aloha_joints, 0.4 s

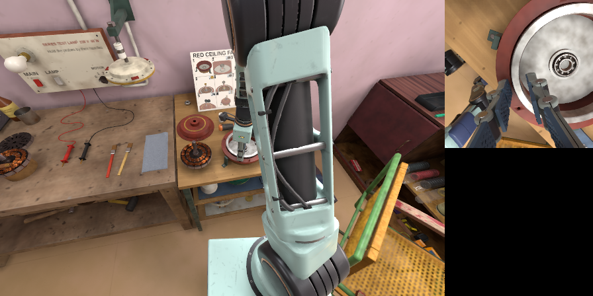R joints -29 26 -26 121 17 37 97, 433 39 82, 0 -2 -100, 96 -28 0, 24. Torso joints 419. Base. Camera -4 132 670, 62 -2 -78, -4 -100 0
[-0.504, 0.461, -0.461, 2.111, 0.304, 0.641, 1.696, 0.17, 0.419, 0.000, 0.000, 0.000]

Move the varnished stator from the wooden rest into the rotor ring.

[-0.523, 0.389, -0.478, 2.131, 0.296, 0.655, 1.719, 0.17, 0.420, 0.000, 0.000, 0.000]
